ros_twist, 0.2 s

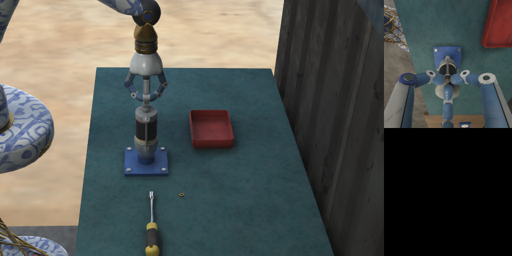R 478 165 180, 5 -10 -99, 99 -8 6, 13, tips 0 -14 132, 12 7 132, -12 7 132. Base. Camera 1089 -1169 1113, -28 77 -57, 93 36 4

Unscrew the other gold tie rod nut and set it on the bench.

twist: {linear: {x: 0.000, y: 0.002, z: 0.000}, angular: {x: 0.11, y: -0.21, z: -2.08}}
gripper: {position: 0.013}
thumb: {thumb_x: 0.000, thumb_y: 0.000, thumb_z: 0.000}
index: {index_x: 0.000, index_y: 0.000, index_z: 0.000}
middle: {middle_x: 0.000, middle_y: 0.000, middle_z: 0.000}
cmd_vel: {linear: {x: 0.000, y: 0.000}, angular: {z: 0.00}}
